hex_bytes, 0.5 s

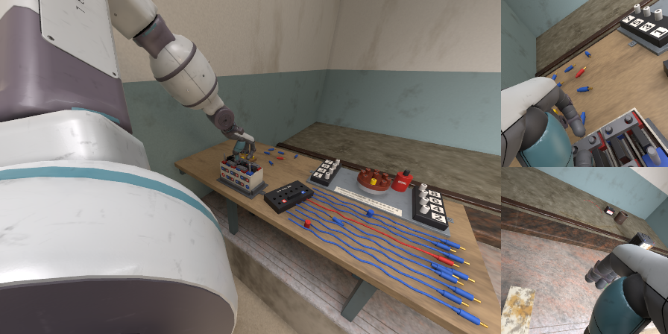R 678 137 -72, 0 100 0, 94 0 33, 119, tips 21 -14 152, 30 130 154, 6 130 155. L -27 387 694, -2 100 -5, -62 -5 -78, 12, tips 24 -35 133, 27 -77 135, 9 -56 78. Base. Head 70 31. Camera 496, 0 52 86, 100 0 0

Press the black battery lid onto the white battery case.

8008008008008008000008008008008008008008008008007F881B67B800800800EB57FF7EE7FF7F37EA8008008118A1800800800800800
